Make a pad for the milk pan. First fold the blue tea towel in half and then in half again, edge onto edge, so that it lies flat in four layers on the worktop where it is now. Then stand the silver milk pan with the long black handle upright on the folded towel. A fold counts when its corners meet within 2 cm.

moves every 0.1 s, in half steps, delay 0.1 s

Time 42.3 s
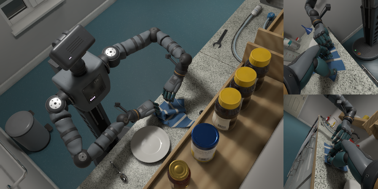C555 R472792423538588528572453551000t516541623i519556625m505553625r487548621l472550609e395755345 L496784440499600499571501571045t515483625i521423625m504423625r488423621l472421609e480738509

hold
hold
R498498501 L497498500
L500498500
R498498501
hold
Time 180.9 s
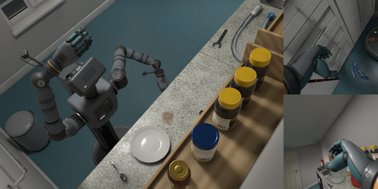C555 R417654426545513588568430476040t515519624i521574626m504574625r487576622l473577609e375728365 L482873505500600499464501593060t515491625i521415626m504416625r487415621l472413609e420795539

R497538500e501538502 L499538498e500538500
R496538498e501538502 L497536500e500538500
R494538499e500538503 L497536500e498538501
R497540500e500540500 L497540500e500540500
R497540500e500540500 L500538500e500540500
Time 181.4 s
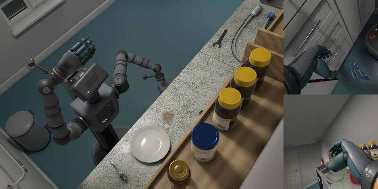C555 R417664426545513588568430476040t515519624i521574626m504574625r487576622l473577609e375739365 L482884505500600499464501593060t515491625i521415626m504416625r487415621l472413609e420805539

R497540500e500540500 L500540500e500540500
R496538498e501538502 L499538498e500540500
R496538498e500538500 L499538498e500540500
R497536500e501538502 L498534501e498538501
R497538500e501538502 L498536501e500536500
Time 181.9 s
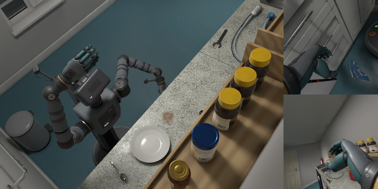C555 R417675426545513588568430476040t515519624i521574626m504574625r487576622l473577609e375750365 L482895505500600499464501593060t515491625i521415626m504416625r487415621l472413609e420817539

R496538501e501538502 L499536498e500538500
R496540498e500540500 L499540498e500540500
R496540498e500540500 L500540500e500540500
R497540500e500540500 L498538501e500540500
R497540500e500540500 L497538500e498540501
